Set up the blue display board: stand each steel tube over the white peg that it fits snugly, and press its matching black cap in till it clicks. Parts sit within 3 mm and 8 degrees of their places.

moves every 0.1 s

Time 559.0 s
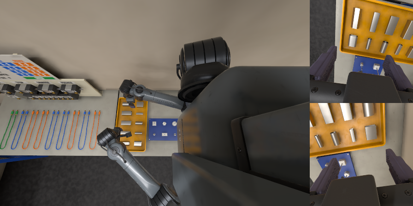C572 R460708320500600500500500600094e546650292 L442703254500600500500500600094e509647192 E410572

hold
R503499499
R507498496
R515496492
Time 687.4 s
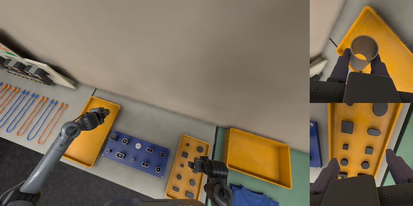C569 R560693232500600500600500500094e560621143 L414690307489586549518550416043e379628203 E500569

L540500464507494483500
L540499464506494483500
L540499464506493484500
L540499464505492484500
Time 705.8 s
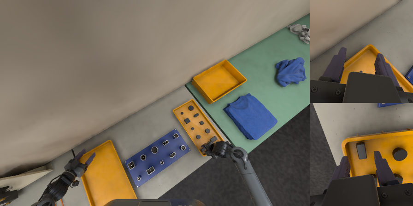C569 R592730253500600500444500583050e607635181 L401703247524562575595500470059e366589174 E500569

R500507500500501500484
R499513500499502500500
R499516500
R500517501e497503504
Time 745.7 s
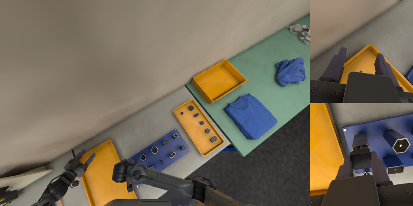C569 R464711228501600500585500553037e553651210 L401702247524562575595500470059e366589174 E500569

hold
hold
hold
R501503501
R501505501500499501500
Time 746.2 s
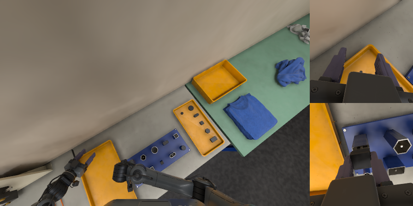C569 R464712228500600500585500553037e553651210 L401703247524562575595500470059e366589174 E500569

R501505501
R501505500500500500500
R500505500
R499505500
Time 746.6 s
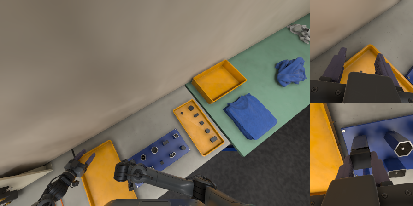C569 R465715228500600500584500554037e553651211 L401703247524562575595500470059e366589174 E500569

R500506500
R500507500
R500508500
R500507500
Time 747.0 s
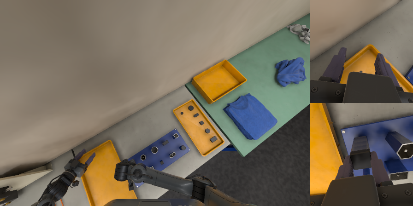C569 R464717228500600500584500554037e553651211 L402703247524562575595500470059e366589174 E500569

R501507500
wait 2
R500502501
R500498501
R500497501
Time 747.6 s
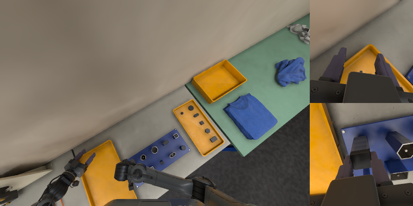C569 R465717228500600500584500554037e553651211 L401703247524562575595500470059e366589174 E500569

hold
R500496501
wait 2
R500499501
R500500501500500500516
R500501501
hold
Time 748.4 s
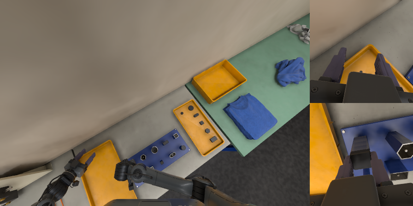C569 R465717228500600499584500554037e553651211 L401703247524562575595500470059e366589174 E500569

hold
hold
hold
hold
hold
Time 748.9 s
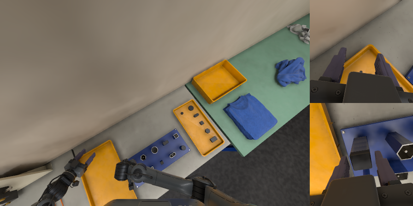C569 R465717228500600500584500554053e553651211 L401703247524562575595500470059e366589174 E500569

R501495500
R503489502
R507486507
R512486512
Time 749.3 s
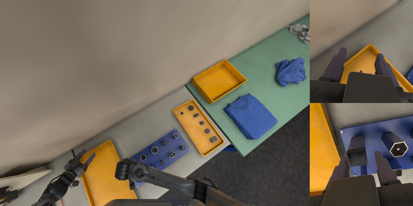C569 R467712230500600500584500554053e554651210 L401702247524562575595500470059e366589174 E500569

R518491518
R525498524501501500511
R531500531
R535500535500500500500
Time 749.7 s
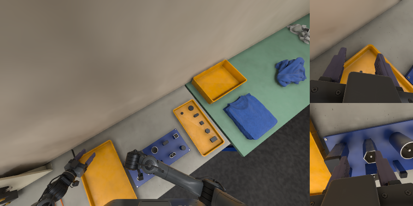C569 R477711240500600500585500553053e562652209 L401703247524562575595500470059e366589174 E500569

R536500536
R537500537
R538501537
R537500537
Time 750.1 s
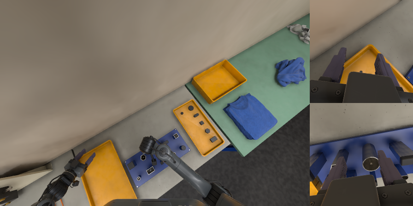C569 R495711259499600500585501553064e567652204 L401703247524562575595500470059e366589174 E500569

R537500537
R536500538
R536500538
R537500537501501499500
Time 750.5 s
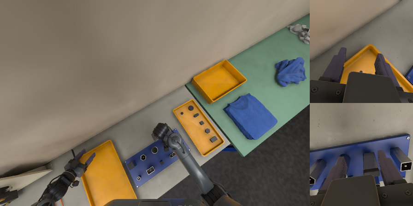C569 R511711275499600500585501553064e565652203 L401702247524562575595500470059e366589174 E500569

R538499537
R538499538
R537500537
R537500537
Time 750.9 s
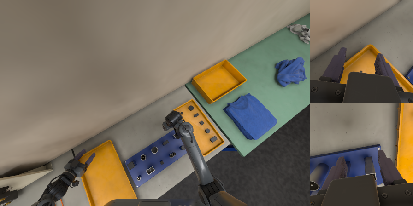C569 R528711292500600500585500553064e562652208 L401702247524562575595500470059e366589174 E500569

R537500537
R537500537
R537503537500501500500
R536508536
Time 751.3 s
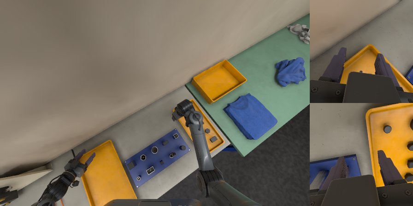C569 R544712309499600500585501552064e561651220 L401703247524562575595500470059e366589174 E500569

R532518532
R528527527e520492531
R521531521
R515531515
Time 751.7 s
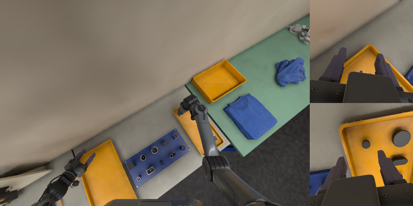C569 R555724320500600500585500552064e568648234 L402703248524562575595500470059e366589174 E500569

R508524507
R503515502
R501507500
hold
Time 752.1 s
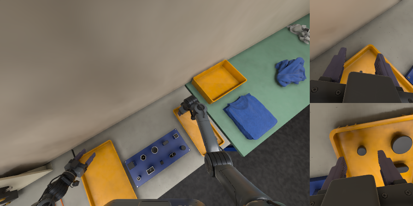C569 R557730321500600500585500552064e570646238 L401703247524562575595500470059e366589174 E500569

hold
R500507501500500500472
R500513502
R500516502
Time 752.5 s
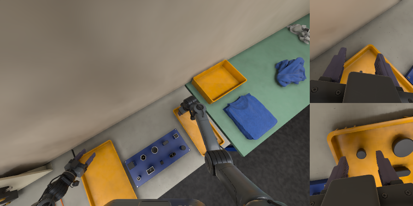C569 R557733322500600500585500552057e571646240 L401703247524562575595500470059e366589174 E500569

R500517500
R500514500
R500508500501500499500
R500504500
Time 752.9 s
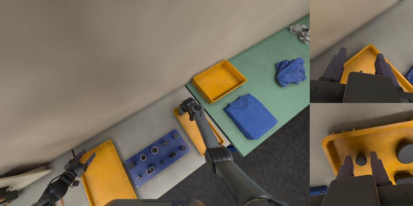C569 R557739322500600501585499552036e571645243 L401703247524562575595500470059e366589174 E500569

hold
hold
R500500500500500500464
hold
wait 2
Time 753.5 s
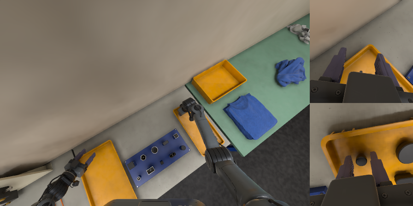C569 R557739322501600501585499552036e571644243 L401703247524562575595500470059e366589174 E500569

hold
hold
hold
hold
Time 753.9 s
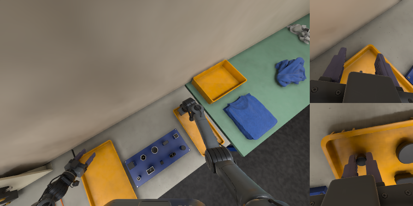C569 R557739322501600501585499552020e571645243 L401703247524562575595500470059e366589174 E500569

R500493501
R499485501
R499474500
R499464499
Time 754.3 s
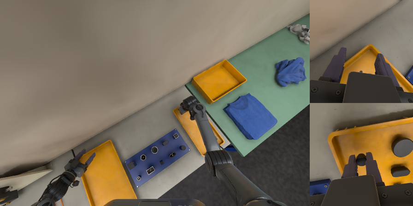C569 R557730322501600501585499552020e571646239 L401703247524562575595500470059e366589174 E500569

R497458496
R493457491
R487460481
R481466472
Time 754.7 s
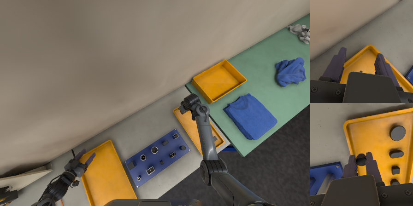C569 R552712316500600501585499552020e565649230 L401703248524562575595500470059e366589174 E500569

R474477463
R469489458
R467496455
R467499455
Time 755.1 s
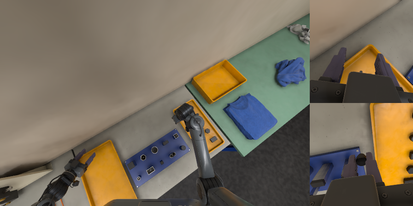C569 R539707297501600501586499552020e561652213 L401703247524562575595500470059e366589174 E500569

R467500455
R467500455499499501500
R468500455
R467500455
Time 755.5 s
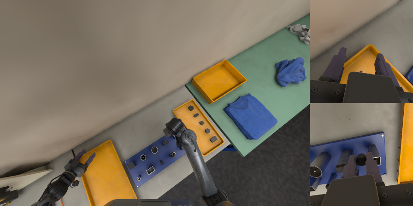C569 R525707277500600501585499552020e564651199 L401703247524562575595500470059e366589174 E500569

R468500455
R468500455
R467500455
R467500455
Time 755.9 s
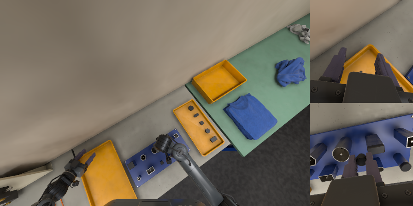C569 R511707257501600501585499552020e573650194 L401703247524562575595500470059e366589174 E500569

R468500456
R468500456
R467500456
R467500456
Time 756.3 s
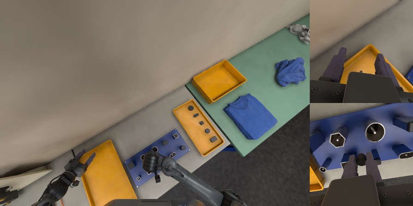C569 R496707236500600501585499553020e578650198 L401703247524562575595500470059e366589174 E500569

R468500456
R468500456
R469503458500499500500
R471508462
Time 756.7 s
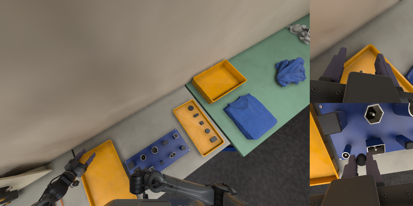C569 R484707219501600501585499553020e573651205 L401703247524562575595500470059e366589174 E500569

R477516470
R484521478
R491518488
R496512495
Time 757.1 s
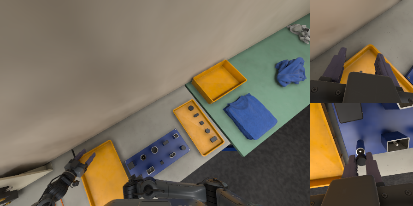C569 R477715209501600501585499553020e566652209 L401703247524562575595500470059e366589174 E500569

R498506499
R500502500
hold
hold
R501505499
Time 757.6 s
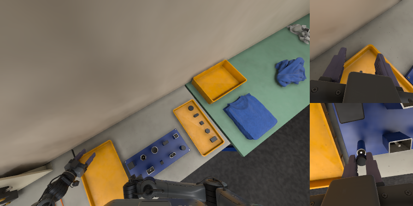C569 R477717209500600501585499553020e566652209 L401703247524562575595500470059e366589174 E500569

R501510498
R501510499
R500507501
R500505501
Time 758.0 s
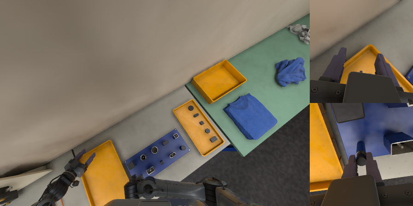C569 R477720208500600501585499553020e566652210 L401703247524562575595500470059e366589174 E500569

R500505500
R500506500
R500507500
R500508500
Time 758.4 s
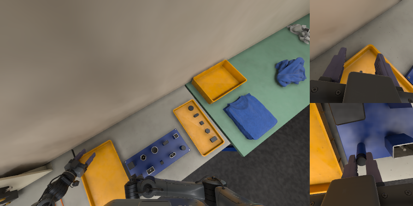C569 R477723208500600501585499553020e565652211 L401703247524562575595500470059e366589174 E500569

R500508500
hold
hold
R501502500
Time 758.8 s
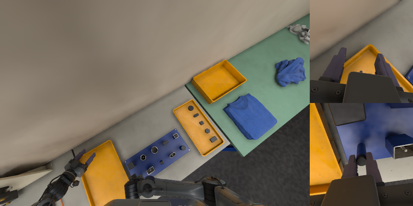C569 R477724208500600501585499553020e565652211 L401703247524562575595500470059e366590174 E500569

R501498500
R501497500
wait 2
R501499500
R501501500500499500516
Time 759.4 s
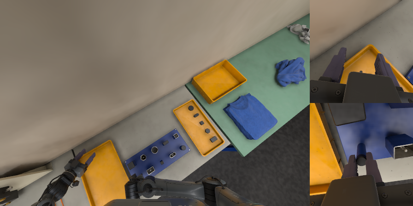C569 R477723208500600501585500553020e565652211 L401703247524562575595500470059e366589174 E500569

hold
hold
hold
hold
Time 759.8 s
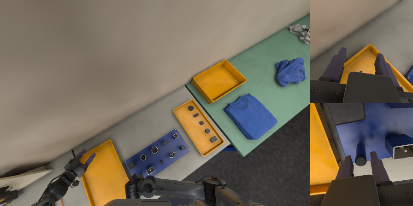C569 R477724208500600501584499554036e565652211 L401703247524562575595500470059e366589174 E500569

hold
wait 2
R500495500
R500489500
R502486501
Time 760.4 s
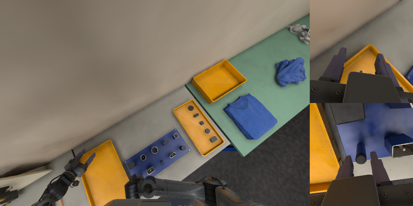C569 R477721208500600501584500554036e566652210 L401703247524562575595500470059e366589174 E500569

R506486504
R515492509500501500500
R524498514500501499528
R535500520
